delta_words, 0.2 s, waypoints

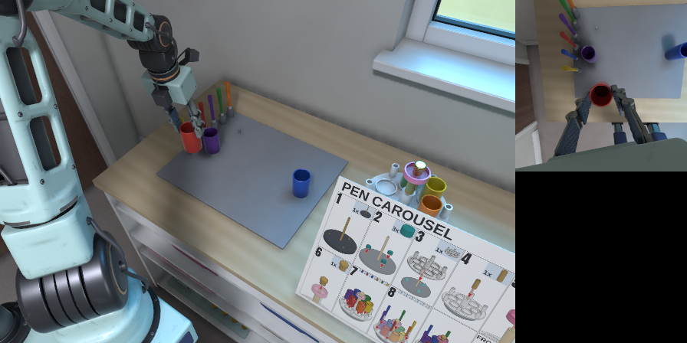R -197 613 708, 7 98 17, 93 0 -36, 47. Base. Camera 822, -3 74 67, 100 4 0

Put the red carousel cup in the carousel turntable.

R right 83 up 29 near 47 cw 7 close 3 B501500501
